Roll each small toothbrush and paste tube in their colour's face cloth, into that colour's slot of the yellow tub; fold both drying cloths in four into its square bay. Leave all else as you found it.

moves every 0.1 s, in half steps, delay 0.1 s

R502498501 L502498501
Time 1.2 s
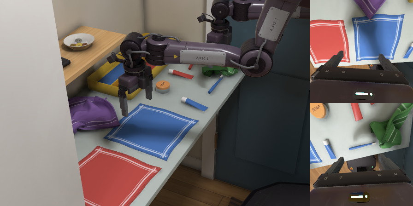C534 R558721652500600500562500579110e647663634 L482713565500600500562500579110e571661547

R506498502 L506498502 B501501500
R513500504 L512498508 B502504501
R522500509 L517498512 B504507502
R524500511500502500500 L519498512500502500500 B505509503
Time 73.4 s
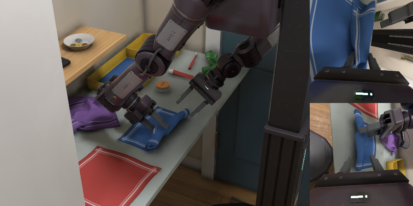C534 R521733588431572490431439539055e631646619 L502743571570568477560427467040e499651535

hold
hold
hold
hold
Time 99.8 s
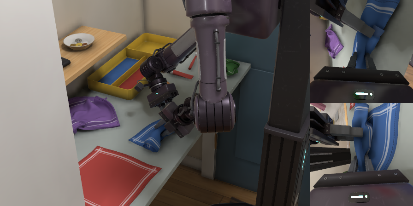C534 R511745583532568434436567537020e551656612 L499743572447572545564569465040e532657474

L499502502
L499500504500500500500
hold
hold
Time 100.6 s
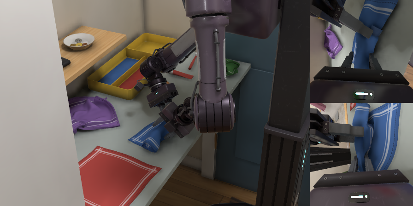C534 R511744583532568434435567537019e551656612 L500743572448573545564568464048e532657474

L506490495
L512480489
R505500497500500500507 L514474481
R503500499500500500507 L516472474
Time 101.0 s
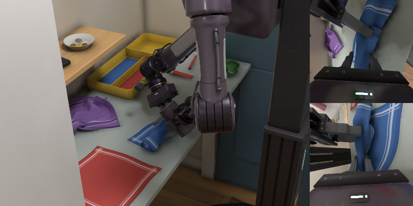C534 R511744583533567433435567536018e551656612 L501741571448572545564568465048e533656471

R503498499 L513472471
L507478471
R502498501500500500507 L503484476
L503488482
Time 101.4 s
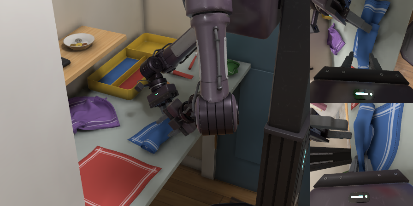C534 R512744583533567433435567536017e551656612 L503735564448572545564568465048e532652465

L503492490
hold
hold
hold
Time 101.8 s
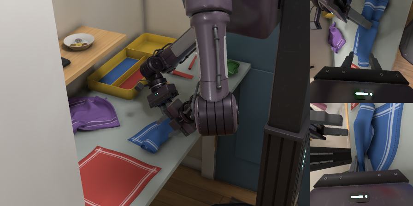C534 R512744583533567433435567536017e551656613 L503734563448572545564568465048e532651464

R503500499500500500510
hold
hold
hold
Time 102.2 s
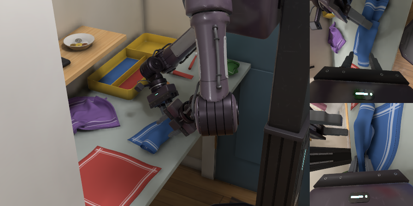C534 R512745583533567433435567536027e551656613 L503734563448572545564568465048e532651464

hold
R502498501
hold
hold
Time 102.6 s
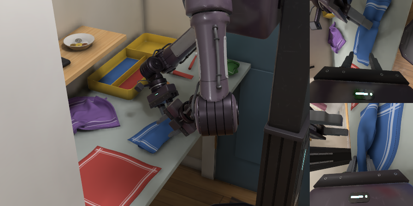C534 R512745583533567433435567536027e551656613 L503734563448572545564568465048e532651464

hold
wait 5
R502498501502500501497
R502498501502500501508
hold
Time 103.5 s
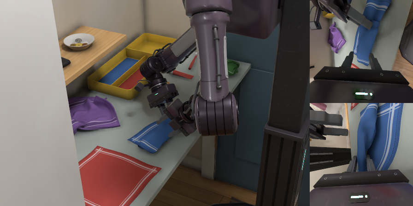C534 R511744583533568434435567536027e551656612 L503734563448572545564568465048e532651464

R503500499
hold
R502498501500500500497
hold
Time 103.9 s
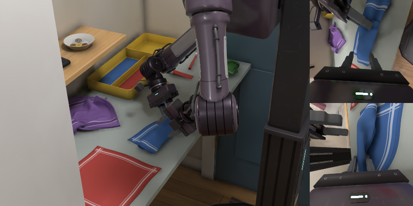C534 R512745583533567434435567536025e551656612 L503734563448572545564568465048e532651464

hold
R503500499500500500497
hold
R503498499499500502497
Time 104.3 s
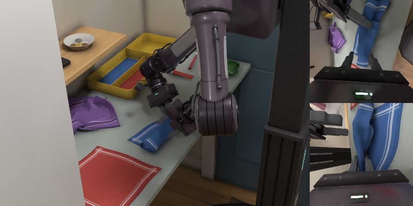C534 R512745583533567434435567536019e551656612 L503734563448572545564568465048e532651464

hold
hold
hold
hold
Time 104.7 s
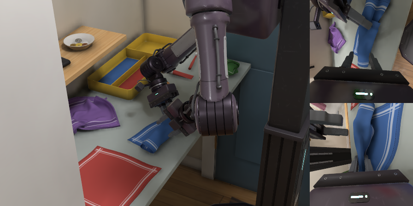C534 R512744583533567434435567536017e552656612 L503734563448572545564568465048e532651464

hold
hold
hold
Le521498500
Le546494500
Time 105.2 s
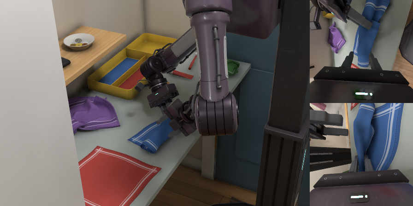C534 R512744583533567434435567536017e552656612 L503734563448572545564568465048e534651464

R502500501 Le556494501
Le558494503
R502498501500500500497 Le558492508
R502498501500500500496 L504500501499502502460e555490511
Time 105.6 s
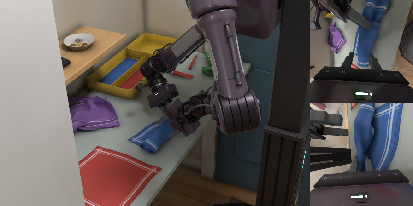C534 R512744583533567434435567536017e551656612 L503734563448572545564568465048e547650464

R500498500500500500508 L517504507502504507460e538496514
L533508514506508514460e521502515
R500496500 L549512524507512523500
L558516530508514528464
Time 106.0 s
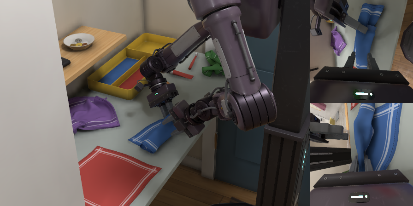C534 R511744583533567434435567536017e551656612 L510736566443565551554576463022e553650468

R500496500 L561518540509514526500
R500496500 L558520549508514521500
R500496500 L545522558504508514500
R502496501 L530522559501502504500
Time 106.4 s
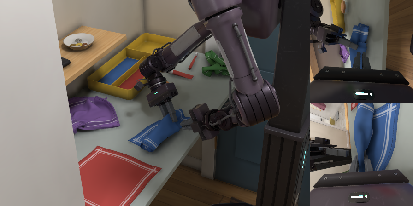C534 R511744583533567434435567536016e551656612 L521741576439552559538585464005e557654480

R500496500 L522516551
R500496500 L514512536
L509506518
hold
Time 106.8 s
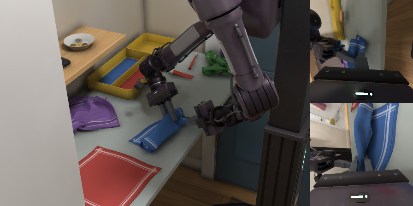C534 R511743583533567434435567536016e551656612 L524743585439553559538585463000e559656489

L501500498
hold
hold
hold
hold
